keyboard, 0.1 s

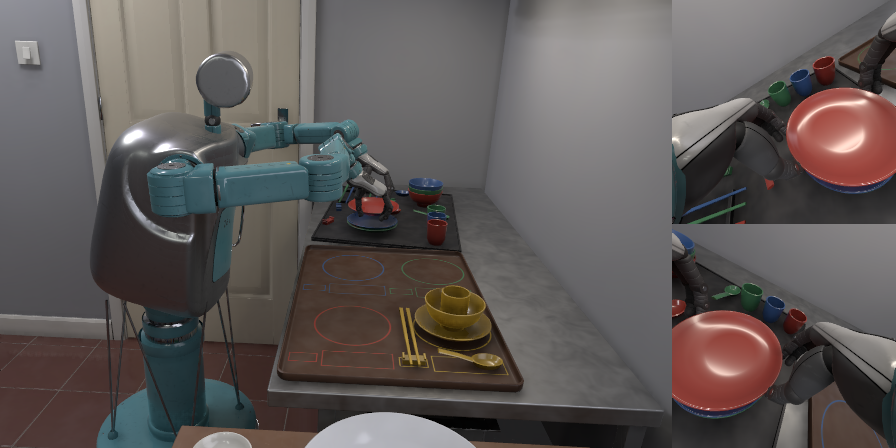R 118 472 1415, 3 97 25, 97 3 -23, 45, tips 13 16 124, 21 77 125, 4 76 125. L 137 469 1567, -3 97 -25, -100 -3 2, 45, tips 14 -17 124, 21 -77 125, 4 -76 125. Base. Camera 553, 1 34 94, 100 -3 0

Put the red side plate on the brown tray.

R> a1 r2 s9 x15 L> a1 r2 s9 x2
